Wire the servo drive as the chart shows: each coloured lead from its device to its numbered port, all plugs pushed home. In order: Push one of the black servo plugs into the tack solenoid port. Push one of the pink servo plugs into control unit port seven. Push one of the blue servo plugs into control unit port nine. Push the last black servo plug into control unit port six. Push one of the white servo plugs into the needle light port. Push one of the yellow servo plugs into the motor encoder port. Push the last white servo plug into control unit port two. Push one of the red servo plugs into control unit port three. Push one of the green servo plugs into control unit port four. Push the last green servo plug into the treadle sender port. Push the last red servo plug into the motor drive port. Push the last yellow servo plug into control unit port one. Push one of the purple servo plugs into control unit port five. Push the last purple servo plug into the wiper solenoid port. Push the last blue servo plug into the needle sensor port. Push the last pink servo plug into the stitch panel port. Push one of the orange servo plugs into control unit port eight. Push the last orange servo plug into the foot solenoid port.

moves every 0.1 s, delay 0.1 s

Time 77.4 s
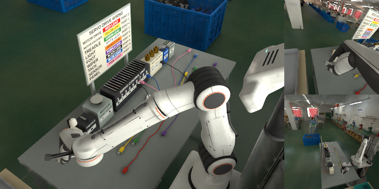C542 R418721402461592500474489596002t521549676i523580678m509564589r485561579l469559572e548618389

R478489467492515503500
R488497482493516502500
R499505500494515502500
R511514520496514501500
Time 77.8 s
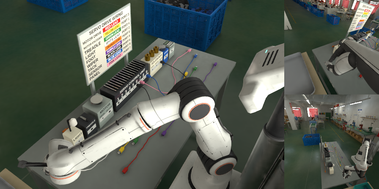C542 R411719391457590501500499600002t521549676i523580678m509564589r485561579l469559572e535623383

R520521535498514499500
R524524540498513499500t504518494i502482493
R525523539499512499500t504515495i502484494
R525523539500512498500t504518495i503482494
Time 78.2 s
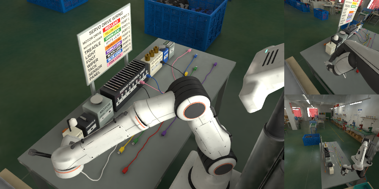C542 R420729407459591507520502598002t522549676i523580678m509564589r485561579l469559572e534623386

R525523540500512498500t503520494i503480493
R524524540501513498500t503521493i504479492
R524524540501514498500
R522523540501514499500
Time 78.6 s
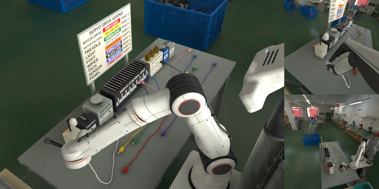C542 R430740425463592514539502592002t523549676i524581679m509564589r485561579l469559572e531624390

R519522540501513499500
R513518534501511499500
R507512526501508500500
R504506515500505500500
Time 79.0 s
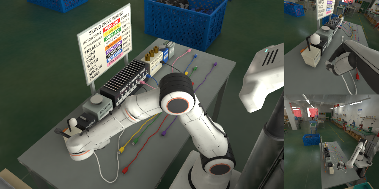C542 R436748440466592520553501585002t523550676i524581679m509564589r485561579l469559572e526627394

hold
hold
R501499499501500500500t501514496i501484494
R501499500t501508498i500490497r500501499
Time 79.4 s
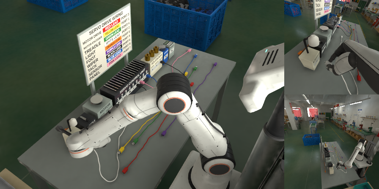C542 R436749441466592521554501584002t523550676i524581679m509564589r485561579l469559572e525628395

R501499501
R498503504499500498500
R494507507498500495500
R490511510496500494500
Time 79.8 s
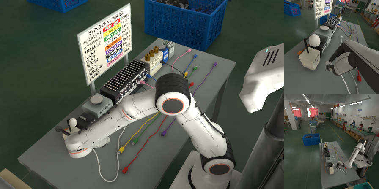C542 R435751443470593520555500584003t523549677i523581679m509564589r486561579l469559572e522630395

R488512512496500494500
R488510512497500495500t501512497i502487496
R489506510497500497500t500510497i501489496
R495502506t500512496i501487495
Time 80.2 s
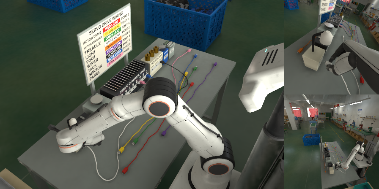C542 R430755446477596515555500584003t523548677i523581679m509564589r486561579l469559572e515634398

Rt501514496i502486495
Rt501512497i502488496
R501499500t501510498i502490497
hold
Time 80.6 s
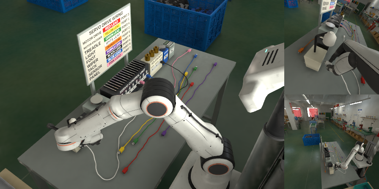C542 R429755447477596514555500584003t523548677i523580678m509564589r486561579l469559572e514636399

hold
R502499501t500510497
hold
R502499501
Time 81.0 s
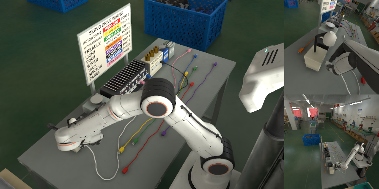C542 R429756448477596514555500584003t522549677i523581679m509564589r486561579l469559572e514636399

hold
hold
R500499501
R498499501
R498499502
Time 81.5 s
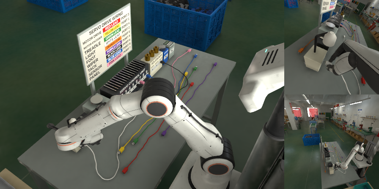C542 R429756448477596514555500584003t522549677i523581679m509564589r486561579l469559572e514636399

R498499502
R497498503
R497498503
R498499503
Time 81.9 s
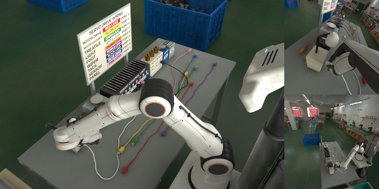C542 R428756448478596514555500584003t522549677i523581679m509564589r486561579l469559572e513637399

Rt502512497i501487496
Rt503514496i502485495
Rt504516495i503483494
Rt504519494i504480492
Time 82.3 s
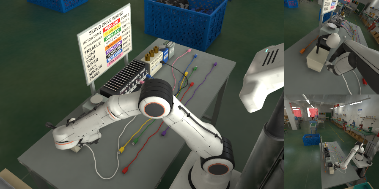C542 R427756449478596514555500584002t521549677i523581679m509564589r486561579l469559572e512637400

Rt504521493i504478491
R499499501
hold
R498499501
